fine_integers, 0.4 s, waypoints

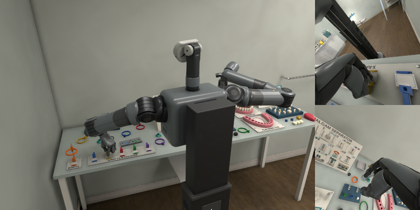R 415 -434 1181, 1 2 -100, 95 -32 0, 17, tips 17 23 124, 26 69 125, 6 44 75, -13 40 67. L 445 387 875, 0 2 -100, 84 54 1, 0, tips 23 -43 81, 23 -45 123, 6 -44 75, -13 -40 67. Base. Camera -854 480 1754, 87 -30 -40, -34 -94 -4
41477,-43391,118124,-25479,-18235,-227,1652,1691,2340,12378,2551,6896,12494,560,4388,7497,-1311,4032,6673,44498,38721,87541,-14993,-27498,-199,0,2348,-4287,8085,2331,-4515,12303,560,-4388,7493,-1309,-4010,6689,0,0,0

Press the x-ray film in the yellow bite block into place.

41876,-43086,118176,-25484,-18241,-156,1642,1716,2286,12373,2589,6837,12495,560,4389,7508,-1319,4030,6627,44635,38829,88485,-15011,-27561,-51,0,2373,-4434,8006,2336,-4974,12525,560,-4406,7492,-1298,-3984,6721,9,0,-5
